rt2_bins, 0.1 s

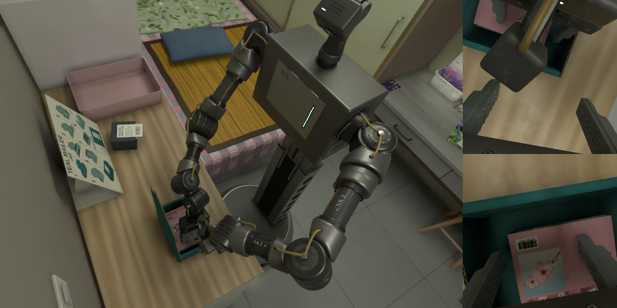R 514 70 44, 17 25 -95, 98 -7 16, 78. L 487 155 136, -1 -21 -98, -100 0 1, 84. Base. Camera 750 399 1227, -41 -40 -82, -82 56 14

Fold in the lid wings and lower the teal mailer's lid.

0 126 126 140 128 129 128 106 128 128 128 128 128 128 61 128 128 128
